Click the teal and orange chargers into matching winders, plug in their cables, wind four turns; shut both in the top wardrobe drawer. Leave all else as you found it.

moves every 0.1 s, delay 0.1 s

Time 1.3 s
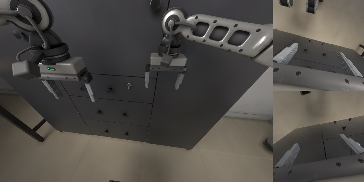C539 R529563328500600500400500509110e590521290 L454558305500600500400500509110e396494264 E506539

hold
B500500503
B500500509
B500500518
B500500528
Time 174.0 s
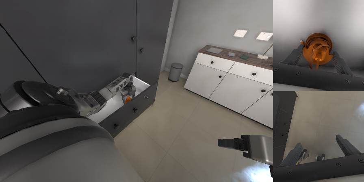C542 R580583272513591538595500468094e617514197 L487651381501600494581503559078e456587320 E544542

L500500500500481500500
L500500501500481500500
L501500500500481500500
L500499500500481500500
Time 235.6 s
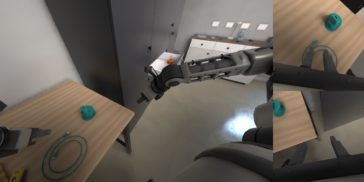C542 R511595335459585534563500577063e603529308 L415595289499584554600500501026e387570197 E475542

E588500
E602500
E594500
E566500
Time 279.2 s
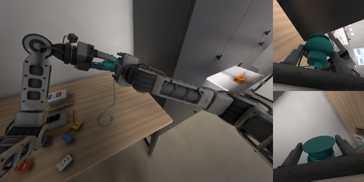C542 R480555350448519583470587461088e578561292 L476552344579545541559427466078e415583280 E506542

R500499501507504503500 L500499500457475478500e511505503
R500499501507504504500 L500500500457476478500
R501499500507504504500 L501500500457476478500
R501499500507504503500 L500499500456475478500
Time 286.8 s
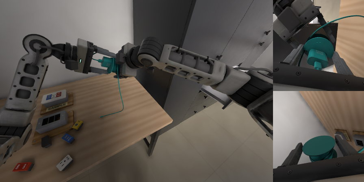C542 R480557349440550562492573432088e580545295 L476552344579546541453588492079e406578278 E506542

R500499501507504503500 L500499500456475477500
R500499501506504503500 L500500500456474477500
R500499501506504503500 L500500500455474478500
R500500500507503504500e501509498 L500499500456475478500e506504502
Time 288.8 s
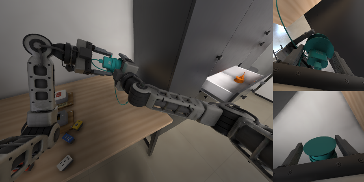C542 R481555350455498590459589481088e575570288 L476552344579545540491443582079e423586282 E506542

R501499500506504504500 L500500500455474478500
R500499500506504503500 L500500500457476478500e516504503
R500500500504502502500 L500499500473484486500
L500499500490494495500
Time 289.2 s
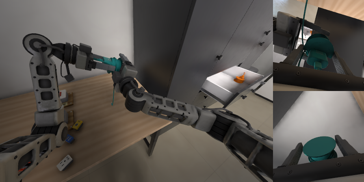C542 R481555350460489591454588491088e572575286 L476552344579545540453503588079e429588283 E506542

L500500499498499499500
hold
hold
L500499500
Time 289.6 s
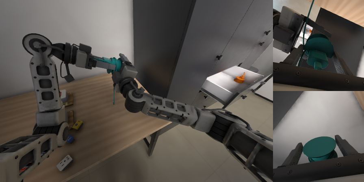C542 R481555350461488591453588492088e572576286 L476552344579545540449513585079e430588283 E506542

hold
hold
hold
hold
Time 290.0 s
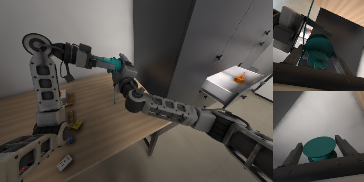C542 R481555350461488591453588492088e572576286 L476552344579545540449513585079e430588283 E506542

hold
hold
hold
hold
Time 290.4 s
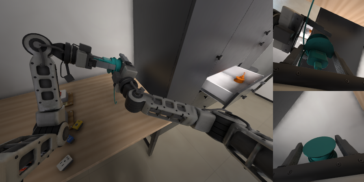C542 R481555350461488591453588492088e572576286 L476552344579545540449513585079e430588283 E506542

hold
hold
hold
hold
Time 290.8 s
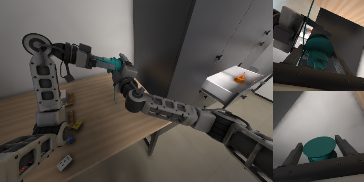C542 R481555350461488591453588492088e572576286 L476552344579545540449513585079e430588283 E506542

hold
hold
hold
hold
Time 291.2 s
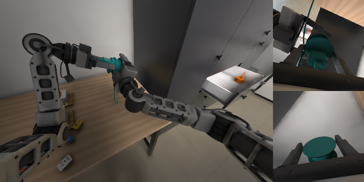C542 R481555350461488591453588492088e572576286 L476552344579545540449513585079e430588283 E506542

hold
R500499500500500500460
R500499500500500500460
R500499500501500500460
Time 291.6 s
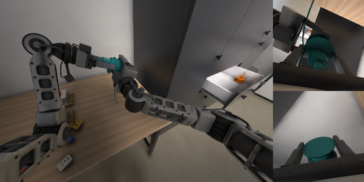C542 R481555350461488591453588492078e572576286 L476551344579545540449513585079e430588283 E506542

R500499500501500500490
R500500499500500500490 L500500500500500500513
R500500499500500500490
hold
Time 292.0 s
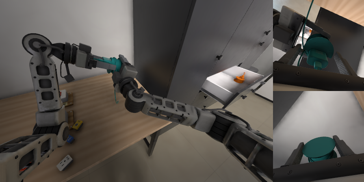C542 R481555350461488591454588492078e572576286 L476551344579545541449513585092e430588283 E506542

hold
L500500500502501501500
R500500500497499499500 L500500500516509508500
R500500500494497497500 L500500500533519517500
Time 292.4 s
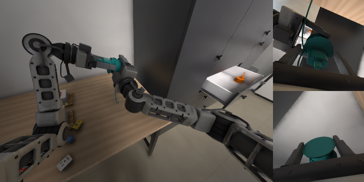C542 R481555350461488591454588492078e572576286 L476551344579545541450512586092e430588283 E506542

R500499500493495496500 L500501500542524522500
R499500500492495496500 L500500500545525522500e488497497
R499501500492496497500 L500500499545526522500
R499501499492496497500 L500500499544526522500
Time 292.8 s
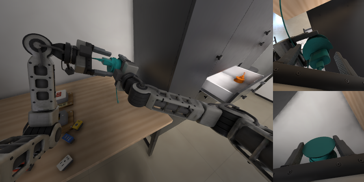C542 R481555350455501589460589479078e575571288 L476551344579545541490443582092e424587282 E506542

R500500499492496496500 L500500500544525522500
R500500499492496496500 L500499500545525522500e491497498
R500501500493495497500 L500500500545525522500
R500501500493495497500 L500500500545525522500
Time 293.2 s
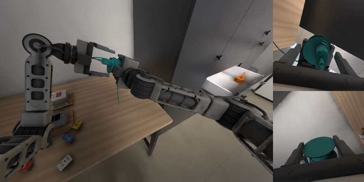C542 R480555350450514585467588466078e577565290 L476551344579545540538411525092e419585281 E506542

R500500500492496496500 L500500500544525523500
R499500499492496496500 L500500500544525522500e492496499
R500501499492496497500 L500500500544526522500
R500501500492496497500 L500500500545526522500
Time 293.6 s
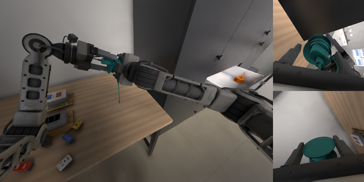C542 R480556350445526579475585454078e579559292 L476551344579545540561437452092e414583280 E506542

R500500500493495497500 L500499500545525522500
R500500499493495496500 L500500499544525522500e495497498
R500501499492496496500 L500500500544525522500
R500500499492496496500 L500500500545525522500
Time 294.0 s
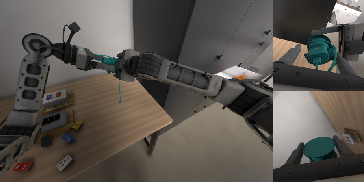C542 R480556349442538572483581443078e581552294 L476551344579545540543504410092e411581279 E506542

R500500499492496497500 L500500500545525522500
R500500499492496497500e501484502 L500500500544526522500e496497500
R500500499492496497500 L500500500544526523500
R500500499493496496500 L500500500545525523500
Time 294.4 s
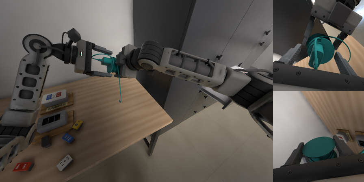C542 R480557349440550563491574433078e581546295 L476551344580545540497569427092e408579279 E506542

R500500499496497498500 L500500500545525522500
L500500499544526522500e497498499
L500500500544525522500
L500500500542524521500
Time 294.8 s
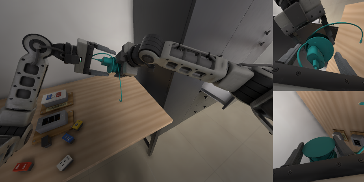C542 R480557349439554558496571429078e581543295 L476551344579545540453588493092e406578278 E506542

L500500500528516514500
hold
L500500500502501501500
L500500500500500500460
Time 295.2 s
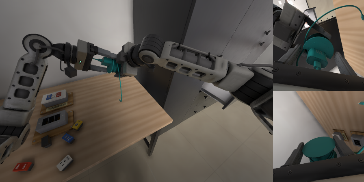C542 R480557349439554558495571429078e581543295 L476551344580545540442575531092e405577278 E506542

L500500500500500500460
L499501500500500500460
L500501500500500500490
R500499500500500500510 L500500500499500500490
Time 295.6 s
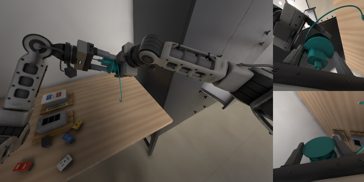C542 R480557349440554558495571429078e580543295 L476551344580545540442575531079e405577278 E506542

R500499500 L500500500499500500490
hold
hold
L500499499499498499500
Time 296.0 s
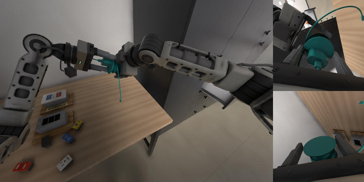C542 R480557349440554558495571429088e580543295 L476552344580545540442575530079e405577278 E506542

R500500500502501501500 L500499500485491493500
R500500500506503503500 L500499500469482485500e505503502
R500500501508504504500 L500500500461478480500
R501499501508505504500 L500500500459477479500
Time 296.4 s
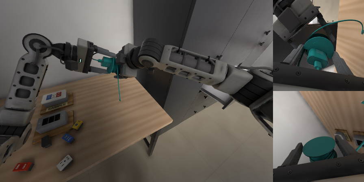C542 R480557349440549563491574434088e581544295 L476552344579546540452587495079e406577278 E506542

R501499501507505504500 L500499500459476479500
R500499501507504504500 L500499500459476479500
R500499501508504503500 L500500499459476479500e507505501
R500499501508505503500 L500500500459477479500
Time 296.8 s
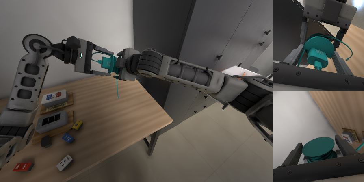C542 R480556349442538572483580443088e581550294 L476552344579545541492574433079e407579278 E506542

R500499500508505504500 L500499500459477479500
R500499500508504504500 L500499500459476479500
R500499500508504504500 L500499500459476480500
R500499500508504504500 L500500500459477479500e508504503
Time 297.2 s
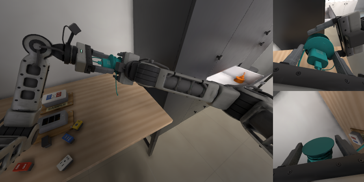C542 R480556350445526579475585455088e580556293 L476552344579545541537518409079e410580279 E506542

R500499501507504504500 L500499500459477479500
R500499501507505504500 L500500500458476479500
R501499500508505504500 L500499500458476480500e508503502
R501499500508504504500 L500500499459477480500
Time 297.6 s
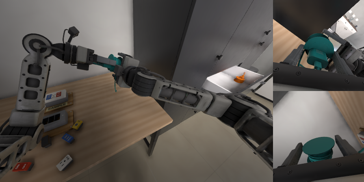C542 R480555350449513585466588466088e578563291 L476551344579545540560451437079e412582280 E506542

R500499501508504504500 L500499500459476479500
R500499501508505503500 L500500500459476479500
R500499500508505503500 L500500500459477479500e510505503
R501499500507504504500 L500499500459477479500
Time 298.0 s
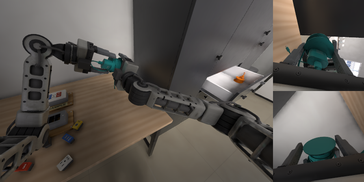C542 R481555350455500589460589480088e575570289 L476552344579545541549413501079e416584280 E506542

R501499500507504504500 L500499500459476480500
R501498500508504504500e494508496 L500499500460477481500e511503503
L500499500474486487500
R500500500502501501500 L500500500490495495500
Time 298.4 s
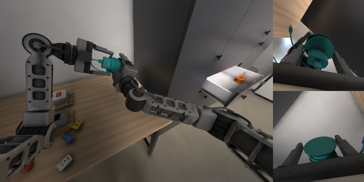C542 R481554350460488591454588492088e572574287 L476551344579546541513422562079e420585282 E506542

hold
hold
hold
hold
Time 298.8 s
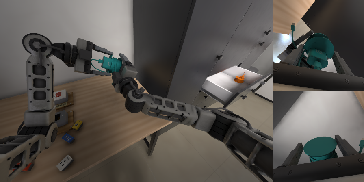C542 R481554350461487591453588493088e572575286 L476551344579546540510425565079e421586282 E506542

R500500500500500500460
R500500500500500500460
R500499500500500500460
R500498500500500500490
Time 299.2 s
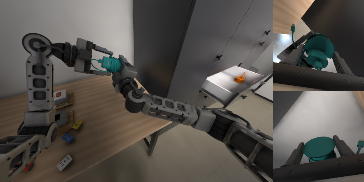C542 R481555350461487591454588492078e572575286 L476551344579545540510424565079e421586282 E506542

R500498500500500500490 L500501500500500500514
R500499500500500500490
hold
R500500500
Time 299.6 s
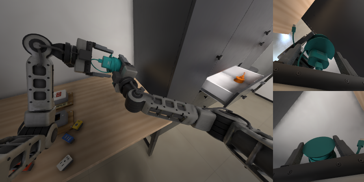C542 R481554350461488591454588492078e572575286 L476551344580545540510424565093e421586282 E506542

R500500500499500500500 L500500500502501501500
R500500500495497498500 L500500500516509508500
R500501500489494495500 L500500499534519517500
R499501500486492493500 L500500499543524522500
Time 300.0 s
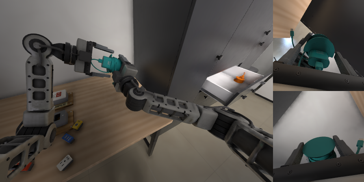C542 R481555350458494590457589486078e573573287 L476551344580545540522416550093e420585281 E506542

R499501499486492493500 L500500500544525522500e491496498
R499502499486492494500 L500500500544525522500
R499502499486492494500 L501500500544525522500
R499502499485492493500 L500500500544525522500
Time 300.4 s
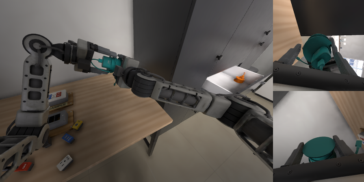C542 R480556350448517584469588463078e578564291 L476552344579546541557421477093e416584280 E506542

R500501499485492493500 L500499500544526522500e494497499
R500501498486492493500 L500500500544526522500
R500502498486492493500 L500500500545525522500
R500502498485492494500 L500500500545525522500
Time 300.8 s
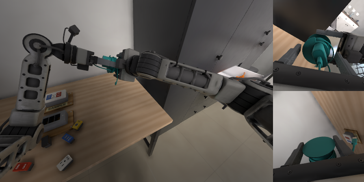C542 R480556349442540571484580442078e581551294 L476551344579546540554477419093e412582280 E506542

R500501498486492494500 L500500500542524521500
R500500499491495496500 L500500500527516514500e498499500
R499500499 L500500500511506505500
hold
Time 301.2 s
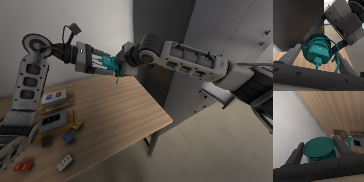C542 R480557349440555558496571429078e580542295 L476551344579546540528531409093e410580279 E506542

L500500500500500500460
L500500500499500500460
L500500499499500500460
L500500499500500500490
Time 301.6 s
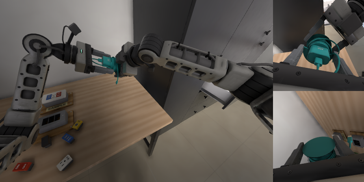C542 R480557349440555558496570429078e580542296 L476551344579545541528532410078e410580279 E506542

R500500500500500500516 L501500499500500500490
L501500499499500500490
hold
hold
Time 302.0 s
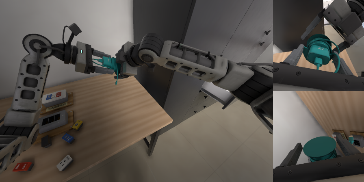C542 R480557349440555558496570429094e580542296 L476552344579546541528531409078e410580279 E506542

hold
R500500500
hold
hold
R505497495504502502500
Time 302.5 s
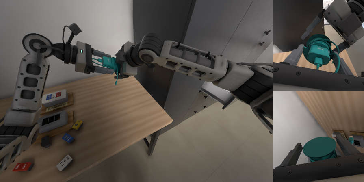C542 R480557349440555558496570429094e580542296 L476551344579546541528531409078e410580279 E506542

R511495489507504504500
R518493484510506505500
R522491480513507505500 L499500500
R527495480514504499500 L494503501501498499500
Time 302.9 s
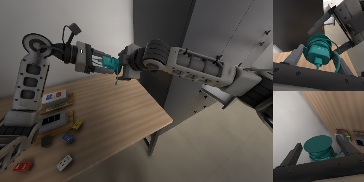C542 R484555345441546566489576436094e586545293 L476551344579546541528531409078e410580279 E506542

R532502482513500491500e531498485 L487507502501496499500
R536509486511495482500 L480512503502494498500
R538514489509492475500 L475516504502492498500
R538517490508490472500 L471518505502491497500
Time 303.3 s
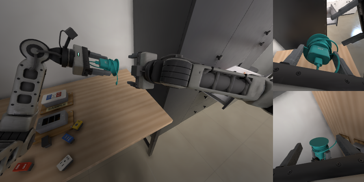C542 R498555337445539574498588453094e599546287 L471555345578544545534532412078e407583274 E506542

R538516489508489472500 L469518506502490497500
R539516489507489473500 L468519506502490497500e498515473
R539516490506488473500 L469519505502490497500
R539516490506487473500 L471518505502490498500
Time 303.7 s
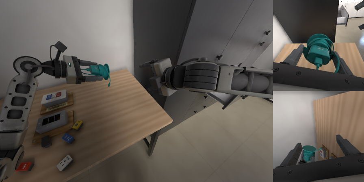C542 R515562332453551572541585467094e612537278 L458563347572539558547533418078e405588262 E506542

R539516489506486473500 L474515505502491498500
R539517489505485473500 L480512503501494498500
R539516490504485474500 L486508502501496499500
R539516489504484474500 L493504501
